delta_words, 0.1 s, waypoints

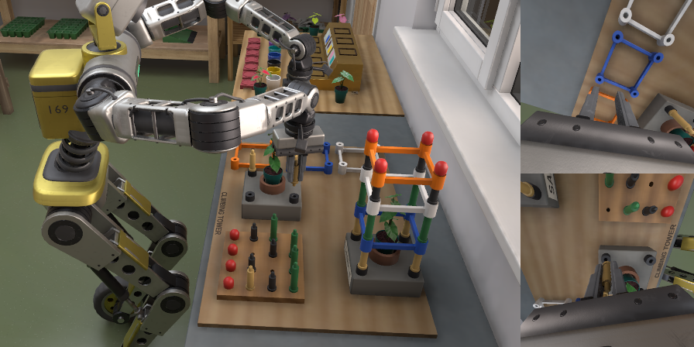R 102 707 1045, -1 100 0, -97 -1 -22, 14. L 124 713 1362, 0 100 0, 14 0 -99, 30. Base. Camera 854, 1 56 83, 100 -3 0

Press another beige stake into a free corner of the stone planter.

R right 4 down 28 away 10 tipaway 0 close 14 L up 1 tipaway 0 B500500500
